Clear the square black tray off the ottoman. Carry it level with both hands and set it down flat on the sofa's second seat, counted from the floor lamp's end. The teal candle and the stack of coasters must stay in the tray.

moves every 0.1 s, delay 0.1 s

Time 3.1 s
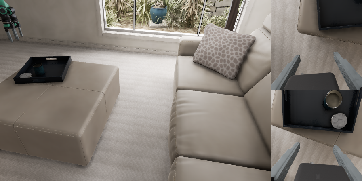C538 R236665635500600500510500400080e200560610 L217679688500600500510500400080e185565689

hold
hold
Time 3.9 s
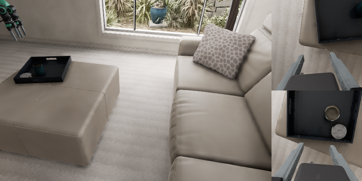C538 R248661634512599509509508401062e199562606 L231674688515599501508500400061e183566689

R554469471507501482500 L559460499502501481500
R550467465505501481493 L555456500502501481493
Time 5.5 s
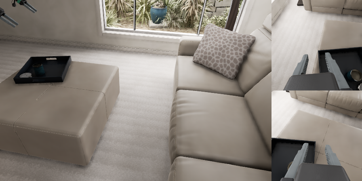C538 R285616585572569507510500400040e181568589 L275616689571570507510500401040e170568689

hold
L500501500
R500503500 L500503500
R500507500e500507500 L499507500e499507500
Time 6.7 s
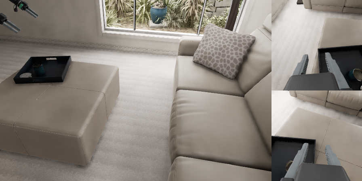C538 R285628585572569507510500400040e181579589 L275628689571570508510500401040e170579689

R500527500e500526500 L500527500e499526500
R500526500e500526500 L500526500e499526500
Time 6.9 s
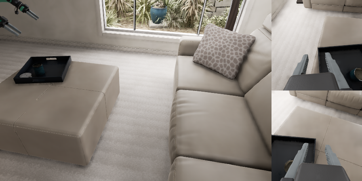C538 R285633585572569507510500400040e181583589 L275633689571570508510500401040e170584689

R500525500e500526500 L500526500e499526500
R500526500e500526500 L500526500e500526500
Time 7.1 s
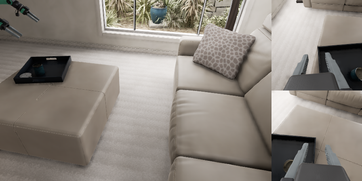C538 R285638585572569507510500400040e181588589 L275638689571570508510500401040e170588689

R500527500e500526500 L500527500e500526500
R500526500e500526500 L500526500e500526500
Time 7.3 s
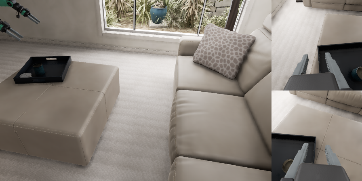C538 R285643585572569507510500400040e181594589 L275643689571570508510500401040e170595689

R500525500e500526500 L500525500e499526500
R500525500e500526500 L500526500e499526500
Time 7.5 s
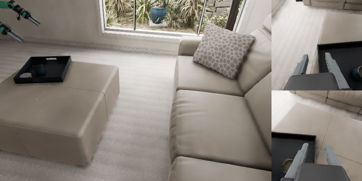C538 R285647585572569507510500400040e181597589 L275647689571570508510500401040e170597689

R500526500e500526500 L500526500e499526500
R500526500e500526500 L500526500e500526500
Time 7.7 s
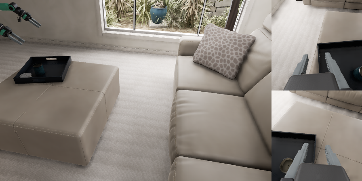C538 R285652585572569507510500400040e181603589 L275652689571570507510500401040e170603689

R500526500e500526500 L500525500e500526500
R500525500e500526500 L500525500e499526500
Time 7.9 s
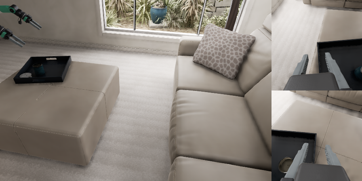C538 R285655585572569507510500400040e181605589 L275656689571570508510500401040e170605689

R500525500e500526500 L500525500e499526500
R500527500e500526500 L500527500e500526500
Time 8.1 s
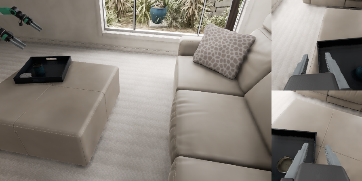C538 R285661585572569507510500400040e181612589 L275661689571570508510500401040e170612689

R500527500e500526500 L500527500e500526500
R500527500e500526500 L500527500e500526500
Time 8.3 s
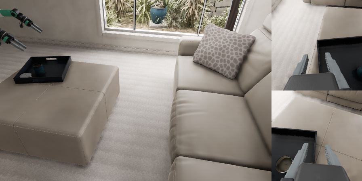C538 R285664585572569507510500400040e181614589 L275664689571570508510500401040e170614689

R500526500e500526500 L500526500e500526500
R500525500e500526500 L500526500e499526500
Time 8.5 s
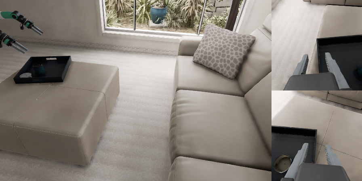C538 R285670585572569507510500400040e181621589 L275670689571570508510500401040e170621689

R500525500e500526500 L500525500e499526500
R500525500e500526500 L500525500e499526500
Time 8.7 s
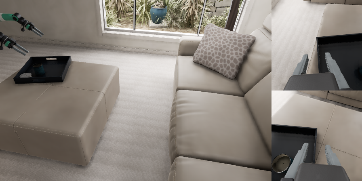C538 R285673585572569507510500400040e181623589 L275673689571570508510500401040e170623689

R500525500e500526500 L500525500e499526500
R500526500e500526500 L500526500e500526500
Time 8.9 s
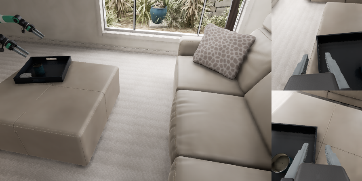C538 R285677585572569507510500400040e181627589 L275677689571570508510500401040e170627689

R500526500e500526500 L500526500e500526500
R500527500e500526500 L500527500e500526500
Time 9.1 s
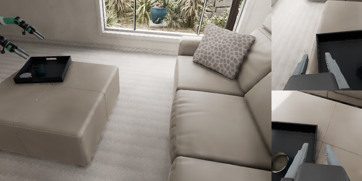C538 R285683585572569507510500400040e181634589 L275683689571570508510500401040e170634689

R500527500e500526500 L500527500e500526500
R500525500e500526500 L500525500e500526500
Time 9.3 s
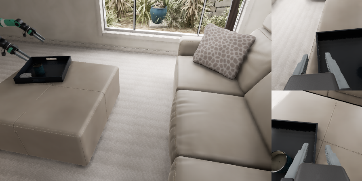C538 R285686585572569507510500400040e181636589 L275686689571570508510500401040e170636689

R500525500e500526500 L500525500e500526500
R500526500e500526500 L500526500e500526500
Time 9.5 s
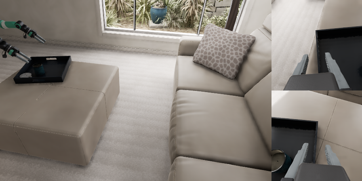C538 R285691585572569507510500400040e181640589 L275691689571570508510500401040e170641689

R500526500e500526500 L500526500e500526500
R500526500e500526500 L500526500e500526500
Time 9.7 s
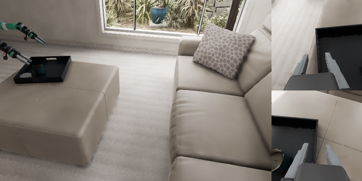C538 R285695585572569507510500400040e181645589 L275695689571570508510500401040e170645689

R500525500e500526500 L500525500e500526500
R500526500e500526500 L500526500e500526500
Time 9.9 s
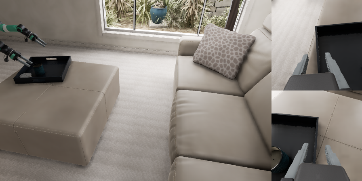C538 R285700585572569507510500400040e181651589 L275700689571570508510500401040e170651689

R500526500e500526500 L500526500e500526500
R499526500e500526500 L500526500e500526500
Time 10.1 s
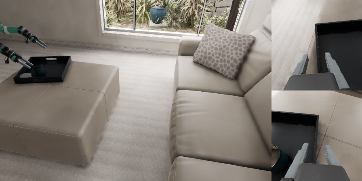C538 R285703585572569507510500400040e181654589 L275703689571570508510500401040e170654689

R500525500e499526500 L500525500e499526500
R500522500e499526500 L500522500e499526500
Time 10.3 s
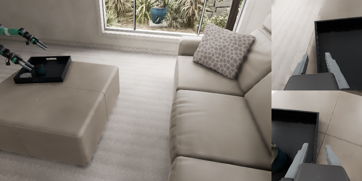C538 R285708585572569507510500400040e181658589 L275708689571570508510500401040e170658689

R500519500e499526500 L500519500e499526500
R500515500e499520500 L500515500e499520500
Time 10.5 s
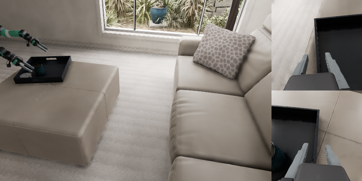C538 R285712585572569507510500400040e181662589 L275712689571570508510500401040e170662689

R500511500e500514500 L500510499e500514500
R500506500 L500506500
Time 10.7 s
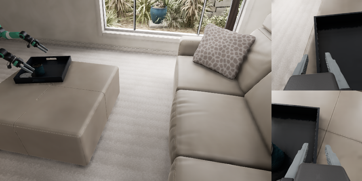C538 R285715585572569507510500400040e181666589 L275715689571570507510500401040e170667689

hold
hold
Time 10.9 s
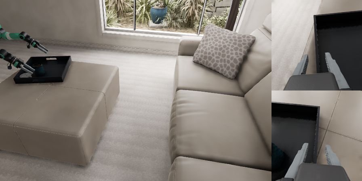C538 R285716585572569507510500400040e181668589 L275716689571570508510500401040e170668689

hold
R499516500500500502500 L499515500499500501500
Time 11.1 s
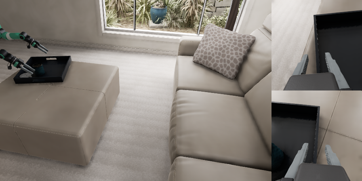C538 R285716585572569507510500400040e181668589 L275716689571570508510500401040e170668689

R499531500499500503500 L499530499499500503500
R499547500499499505500 L498547500499500505500
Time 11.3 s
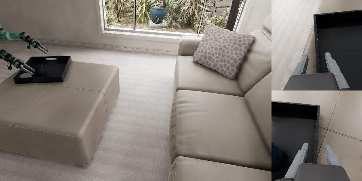C538 R285720585570571507510500400040e182668589 L274720689571570507510500401040e171668689

R499552500499499505500 L499552500499500505500
R499547500 L499547500499500504500
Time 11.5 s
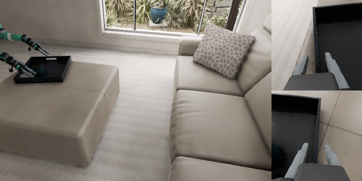C538 R285729585568573507510500401040e184667589 L274729689568573507510500401040e173668689

R499536499500500503460 L499536499499500503460
R499522500 L499522500
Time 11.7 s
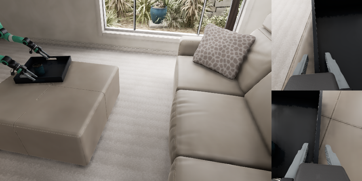C538 R285734585567574507511500401040e186667589 L274734689567574506510499401040e175667689

R500511500 L499512500
hold
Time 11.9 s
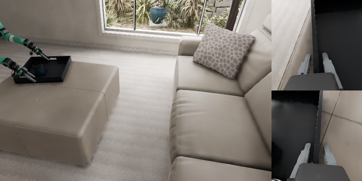C538 R284738585567574507510500401022e188667588 L274738689567574506510499401019e177667689

hold
hold
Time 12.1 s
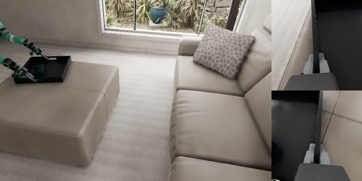C538 R284738585567574507510500401010e188667588 L274738689567574506510500401010e178667689

L500501499500500500500
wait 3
R501495499 L501495498
R503488498 L503488497
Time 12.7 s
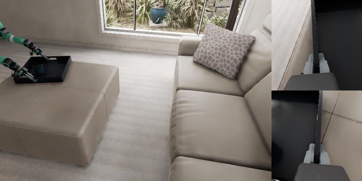C538 R284738585567574507510500400010e188667588 L274738689567574507510500400010e178667689

R510479495 L510479495
R519469492 L519470492
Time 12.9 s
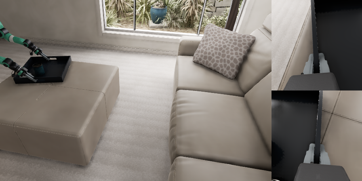C538 R284738585566575507510500400010e188667588 L274738689566575507510500400010e177667689

R533462488 L533463487
R540456484 L541458484
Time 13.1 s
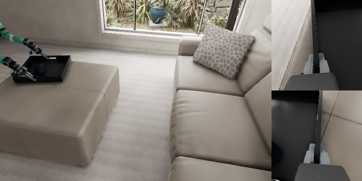C538 R285735584565576507510500400010e189667588 L275734688565576507510500400010e178667689

R543457481 L545458481
R544460480 L546460480
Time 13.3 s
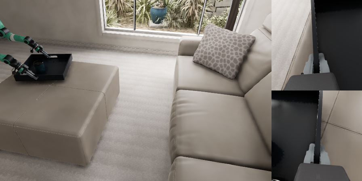C538 R291729582565575507510500400010e194665587 L281728686565575507510500400010e182666688

R546464480 L547464479
R547465480 L548466479
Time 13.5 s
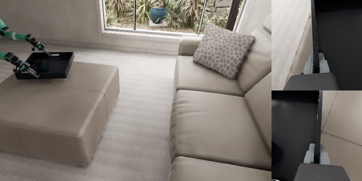C538 R298722579566575507510500400010e200663585 L288722682566575507510500400010e189664686

R548465479 L548467479
R546466480 L547468479499500498500
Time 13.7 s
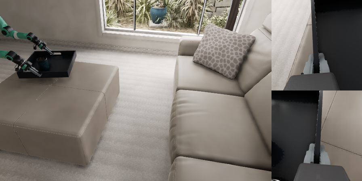C538 R306717576566575507510500400010e207659583 L296717679566575507510500400010e196660684

R539470483 L540471483
R530475487 L530475487
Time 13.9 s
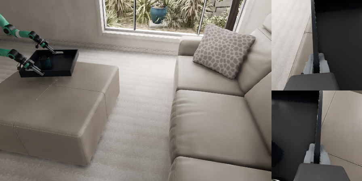C538 R315711571566575507510500400010e218652580 L305711675566575507510500400010e207653681

R517483493 L518483492
hold
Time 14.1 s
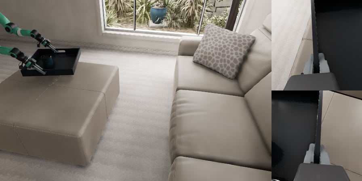C538 R320707569566575507510500400010e222648579 L310707673566575507510500400010e211650680

R502495499
hold
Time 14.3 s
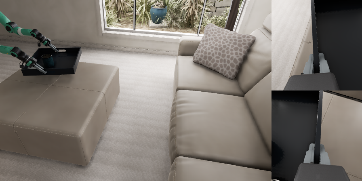C538 R321706569566574507510500400010e222648578 L311706672566575506510500400010e211650680

hold
hold
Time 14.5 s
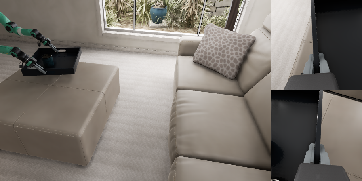C538 R321707569566574507510500400010e222648578 L311706673566574507510500400010e211650680

B502499500
B505499499
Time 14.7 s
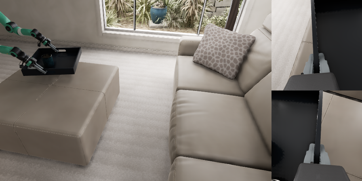C538 R321706569567574507510500400010e222648578 L311706673566574507510500400010e211650680

B509498499
B513497498
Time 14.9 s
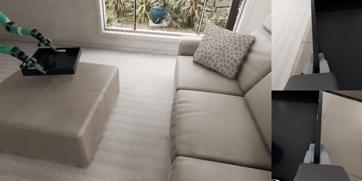C538 R322707568566574506510500400010e224648578 L312706672566574506510500400010e213650680

B517495498
B521494497
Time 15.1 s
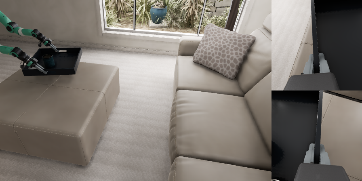C538 R324707568566574506509500400010e225648578 L314706672566574506509500400010e215650680

B524494497
B528493497
